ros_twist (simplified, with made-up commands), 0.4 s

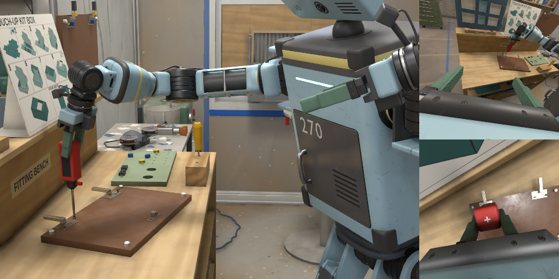R 621 -396 224, 21 -17 -96, -64 -77 0, 42. L 329 332 461, 61 -69 -39, -76 -66 -1, 110. Base. Camera 790 1025 600, -36 -90 -24, -93 37 0

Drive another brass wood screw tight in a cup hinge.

right_twist: {linear: {x: 0.001, y: -0.001, z: -0.008}, angular: {x: 0.00, y: 0.00, z: 0.00}}
right_gripper: {position: 0.033}
left_twist: {linear: {x: 0.000, y: 0.000, z: 0.000}, angular: {x: 0.00, y: 0.00, z: 0.00}}
left_gripper: {position: 0.110}
cmd_vel: {linear: {x: 0.000, y: 0.000}, angular: {z: 0.000}}
